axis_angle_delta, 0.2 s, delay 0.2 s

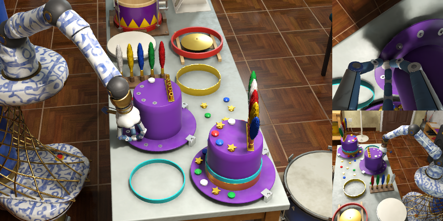R 576 -228 42, 12 16 -98, 67 71 19, 17, tips 0 -20 145, 12 6 144, -12 9 144. Base. Camera 951 -1513 1260, -15 76 -64, 98 17 -2

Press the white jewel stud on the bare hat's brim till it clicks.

position: 0.1 -0.1 -0.2; rotation: 0.12 0.16 -0.98 3.3; gripper: 1.6; thumb: 0.0 0.0 0.0; index: -0.1 0.1 0.0; middle: 0.0 0.0 0.0
base: 0.0 0.0 0.0
